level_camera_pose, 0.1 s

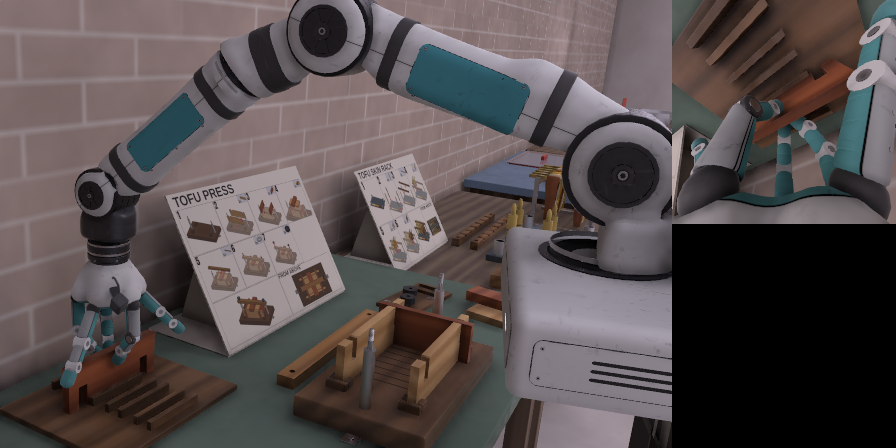R -307 490 979, 0 100 0, -87 0 49, 11, tips 0 -14 147, 110 -36 132, 7 11 147, -8 11 147, -111 -36 131. Base. Camera 563, 2 26 96, 100 -7 0
R423623495500600500413500549011t500500500i500500500m500500500r500500500l500500500 B500500500

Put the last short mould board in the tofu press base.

Rt500530476i494502505m486479480r515478480l506502505
